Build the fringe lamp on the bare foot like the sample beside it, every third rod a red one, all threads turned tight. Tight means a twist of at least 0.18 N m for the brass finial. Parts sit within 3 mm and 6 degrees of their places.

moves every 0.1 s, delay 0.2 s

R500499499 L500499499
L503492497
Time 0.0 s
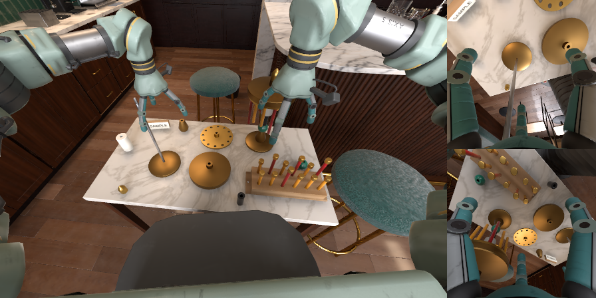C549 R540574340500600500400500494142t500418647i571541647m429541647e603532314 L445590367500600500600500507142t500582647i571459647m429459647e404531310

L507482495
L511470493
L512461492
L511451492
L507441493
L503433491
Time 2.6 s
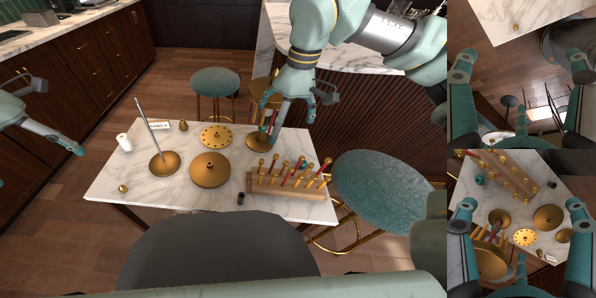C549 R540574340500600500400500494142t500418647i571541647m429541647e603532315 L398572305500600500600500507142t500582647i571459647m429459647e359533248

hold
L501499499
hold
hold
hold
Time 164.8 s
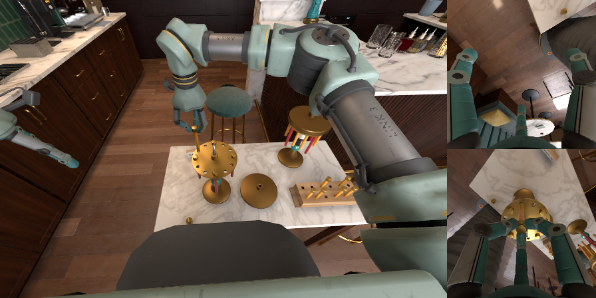C549 R476592351500600500592500539013t500485646i512507646m487507646e543531327 L397574302500600500600500507142t500582647i571459647m429459647e358534246

R501504499
hold
hold
hold
hold
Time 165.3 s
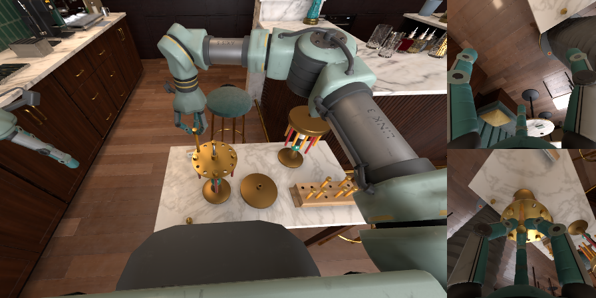C549 R476594351500600500592500539013t500485646i512507646m487507646e543532327 L397574302500600500600500507142t500582647i571459647m429459647e358534246

hold
hold
R501499498
hold
Ri485493492
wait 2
R501509498
R501521498
R501537499
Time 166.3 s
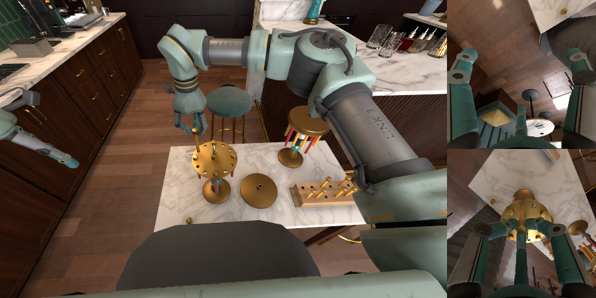C549 R476594351500600500592500539014t500485646i512507646m487508646e543532327 L397574302500600500600500507142t500582647i571459647m429459647e358534246

R501547499
R501551499
R501547499
R501537499
R501526499t500509496i489494494m512494494
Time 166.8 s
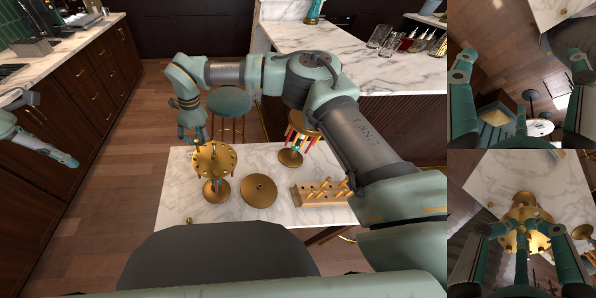C549 R476611351500600500592500539014t500485646i512507646m487508646e543543329 L397574302500600500600500507142t500582647i571459647m429459647e359534246

R501515498t500503499i496498498m504498498
R501507498t500499500i501500500m499500500
Rt500498500i502501500m498501500
Rt500497500i502502500m497501500
Rt500496500i503502500m497502500
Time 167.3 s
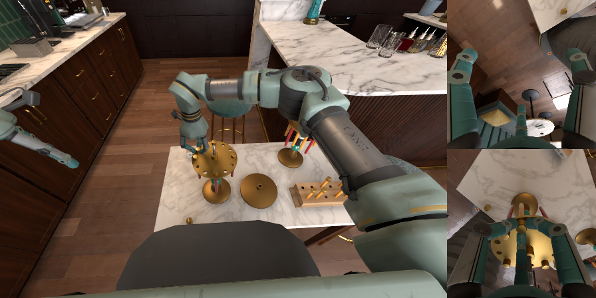C549 R476618351500600500592500539017t500483646i514508647m485509647e543548329 L397574302500600500600500507142t500582647i571459647m429459647e358534246

Rt500497500i504502500
Rt500498500
Rt500499500m499501500
R502496499t500499500m499501500
R502485499
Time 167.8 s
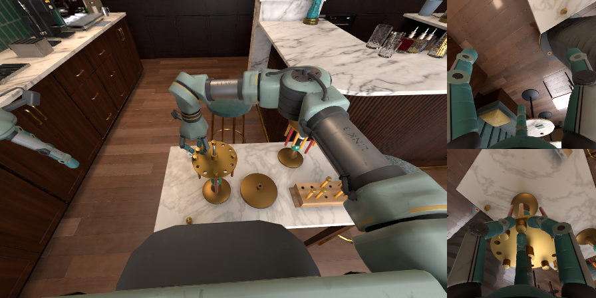C549 R476618351500600500592500539025t500479646i518511646m482510647e543548329 L397574302500600500600500507142t500582647i571459647m429459647e358534246

R502471499t500499500i501500500e500486499
R505452498e504473498
R510440496e509465497
R522436494
R534441492500499500500t500499500i501501500m499500500
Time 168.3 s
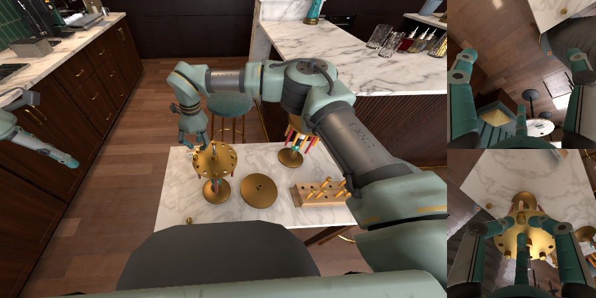C549 R477607351500600500592500539027t500478646i519511647m481511647e544541329 L397574302500600500600500507142t500582647i571459647m429459647e359534246

R543458490500494500500
R547476490500488500500
R549495490500482500500
R550508490500479500500
R554519489500478500500
